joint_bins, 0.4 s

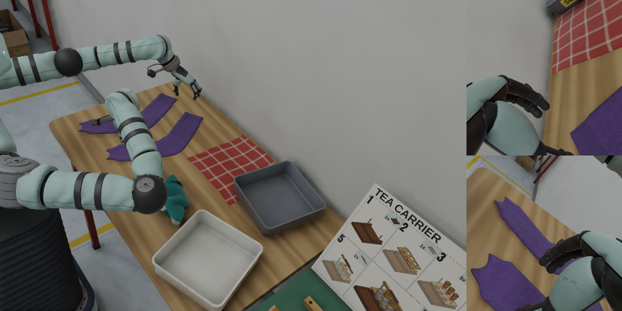R joints 85 67 -52 126 111 -75 34, 444 -78 954, 0 0 -100, 40 92 0, 54, tips 13 6 105, 18 73 105, 3 73 105. L joints 104 16 -45 29 92 -76 -2, 733 -16 952, 11 9 -99, -63 78 0, 54, tips 13 -6 105, 18 -73 105, 4 -73 106. Torso joints 155. Base. Camera 50 -988 1784, 51 52 -68, 77 -63 10

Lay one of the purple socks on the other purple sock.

133 130 126 129 130 129 128 173 128 128 128 128 128 128 128 128 128 126 127 146 132 114 119 130 173 128 128 128 128 128 128 128 128 128 121 128 128 128
